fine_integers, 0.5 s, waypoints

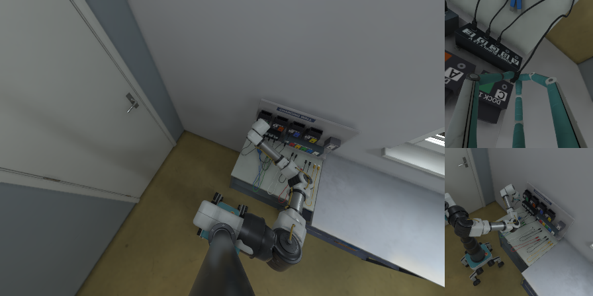R 696 44 975, 50 11 -86, -11 99 6, 4, tips 0 -17 197, 2 2 199, -4 2 200. Base. Camera 37 20 1943, 38 18 -91, 41 -91 0
69567,4427,97494,-1238,26045,1165,368,0,-1736,19690,238,194,19878,-383,191,20012,0,0,0

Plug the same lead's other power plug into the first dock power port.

72658,4649,97459,-398,26350,772,5634,0,1319,18482,-3813,-2204,17091,4015,-2279,17003,8,-47,-1
